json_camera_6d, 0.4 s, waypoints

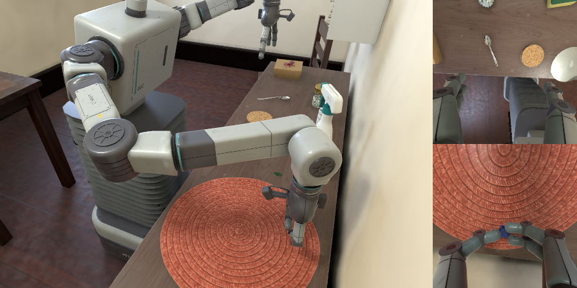R 177 205 667, -1 79 61, 17 -60 78, 8, tips 0 -15 130, 12 8 130, -12 12 131. L 188 -358 1075, 0 80 60, -39 56 -74, 126, tips 0 75 145, 12 -74 147, -12 -74 147. Camera 600, 0 -80 -60
{"right": {"position": [0.177, 0.205, 0.667], "rotation": [-0.985, -0.110, 0.134, 0.173, -0.599, 0.781], "gripper": 0.008, "thumb": [0.000, -0.015, 0.130], "index": [0.012, 0.008, 0.130], "middle": [-0.012, 0.012, 0.131]}, "left": {"position": [0.188, -0.358, 1.075], "rotation": [0.923, 0.233, -0.307, -0.385, 0.557, -0.735], "gripper": 0.126, "thumb": [0.000, 0.075, 0.145], "index": [0.012, -0.074, 0.147], "middle": [-0.012, -0.074, 0.147]}}

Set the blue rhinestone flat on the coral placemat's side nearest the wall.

{"right": {"position": [0.184, 0.244, 0.660], "rotation": [-0.975, -0.131, 0.177, 0.220, -0.588, 0.778], "gripper": 0.000, "thumb": [0.000, -0.013, 0.129], "index": [0.012, 0.007, 0.130], "middle": [-0.012, 0.009, 0.130]}, "left": {"position": [0.189, -0.358, 1.075], "rotation": [0.923, 0.233, -0.307, -0.386, 0.557, -0.736], "gripper": 0.126, "thumb": [0.000, 0.075, 0.145], "index": [0.012, -0.074, 0.147], "middle": [-0.012, -0.074, 0.147]}}
